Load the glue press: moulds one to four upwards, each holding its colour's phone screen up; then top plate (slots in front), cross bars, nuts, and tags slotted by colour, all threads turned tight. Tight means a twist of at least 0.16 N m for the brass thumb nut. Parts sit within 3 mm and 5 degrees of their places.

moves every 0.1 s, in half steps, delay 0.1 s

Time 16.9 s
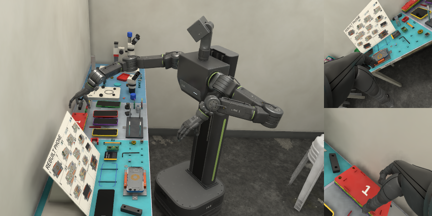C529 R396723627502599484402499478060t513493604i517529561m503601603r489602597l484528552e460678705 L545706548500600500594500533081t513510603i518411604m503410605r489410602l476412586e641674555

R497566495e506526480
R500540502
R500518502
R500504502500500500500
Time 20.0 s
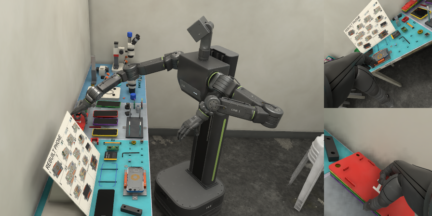C529 R392746626501598482402497479054t512496604i517529561m503596605r489593600l484528552e463689696 L545706548500600500594500533081t513510603i518411604m503410605r489410602l476412586e641674555

R504444501
R515406503
R532386507e485450544
R566390510e487452558
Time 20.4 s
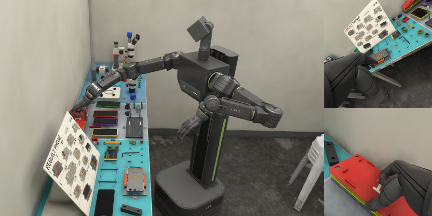C529 R392741626501598482402498479054t512496604i517529561m503596605r489594600l484528552e462686699 L545706548500600500594500533081t513510603i518411604m503410605r489410602l476412586e641674555

R597416513e493462567
R624450515
R637476518
R641492517
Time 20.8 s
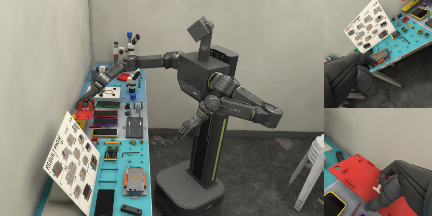C529 R407723628500598482402497480054t511496604i517529561m503596605r489594600l484528552e460679711 L545706548500600500594500533081t513510603i518411604m503410605r489410602l476412586e641674555

R643498517e505490542
R643498517e501470524
R643498517e497450513
R644500519e494436501
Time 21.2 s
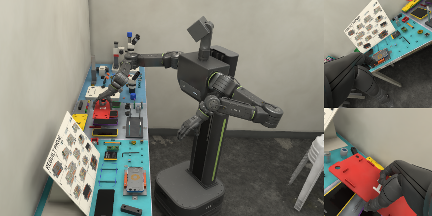C529 R432722630500598482402496480054t511496604i517529561m503596605r489594600l484528552e462677719 L545706548500600500594500533081t513510603i518411604m503410605r489410602l476412586e641674555

R644500519e492432483
R643498517e493418461
R635500517e496402437
R606510515e498414437
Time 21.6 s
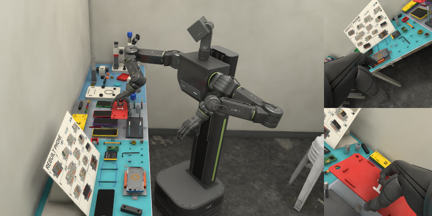C529 R458722632500598482402496479054t511496604i517529561m503596605r489594600l484528552e460666718 L545706548500600500594500533081t513510603i518411604m503410605r489410602l476412586e641674555

R573516512e503440440
R539516510e502470465
hold
hold
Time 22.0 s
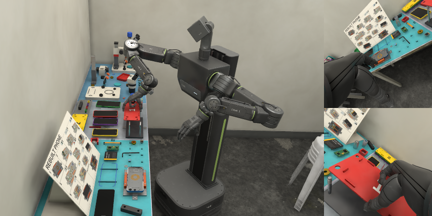C529 R472725634501598482402497480054t511496604i517529561m503596605r489594600l484528552e460654708 L545706548500600500594500533081t513510603i518411604m503410605r489410602l476412586e641674555

hold
hold
R502498502
R505500503
R509502504498500500500e501498494
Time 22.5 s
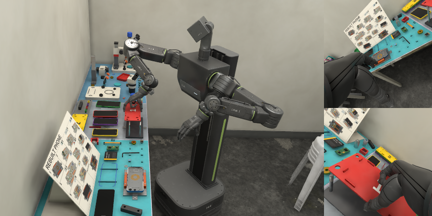C529 R473725634501598482402498479054t511496604i517529561m503596605r489594600l484528552e460654707 L545706548500600500594500533081t513510603i518411604m503410605r489410602l476412586e641674555

R513502505e500496492
R513502505496500501500e500494492
R512504506e500496492
R512508506496500501500e500498492
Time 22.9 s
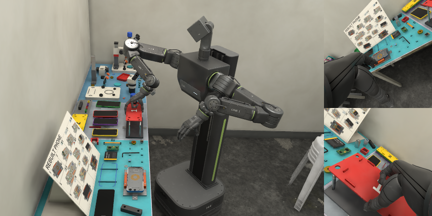C529 R475726635501598481402497479054t511496604i517529561m503596605r489594600l484528552e460653706 L545706548500600500594500533081t513510603i518411604m503410605r489410602l476412586e641674555

R512508506e500502492
R509508504e500502492
R507510503498502500500e499498488
R502512502e499498488
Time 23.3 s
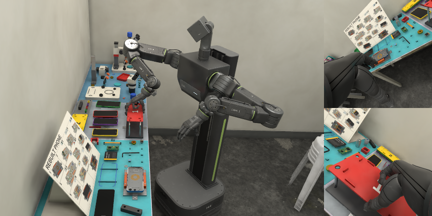C529 R477728635501598480402496480054t511496604i517529561m503596605r489594600l484528552e460653705 L545706548500600500594500533081t513510603i518411604m503410605r489410602l476412586e641674555

R500512502e500498490
R501512504e500498492
R503512503e500496490
R502510502e500498490
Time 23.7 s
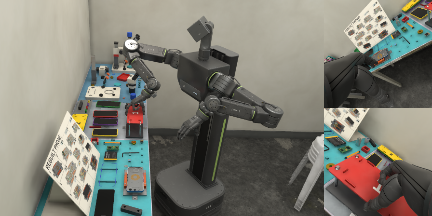C529 R477730635500598479402496480054t511496604i517529561m503596605r489594600l484528552e460653703 L545706548500600500594500533081t513510603i518411604m503410605r489410602l476412586e641674555

R500510502e500500492
R500510502e500502492
Re501500494
hold
